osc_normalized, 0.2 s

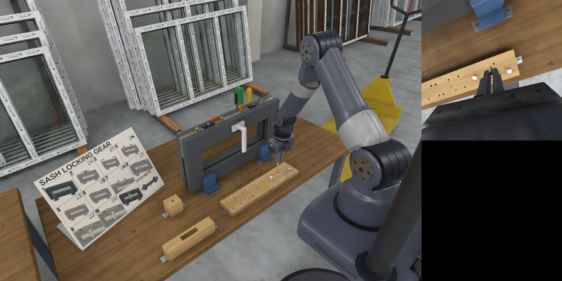R 488 -128 828, 6 -2 -100, -6 -100 2, 8. Base. Camera -145 659 1629, 68 -46 -57, -59 -81 -6

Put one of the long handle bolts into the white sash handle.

[-0.025, 0.136, 0.128, -0.010, -0.168, -0.137, 1.00, 0.000, 0.000, 0.000]
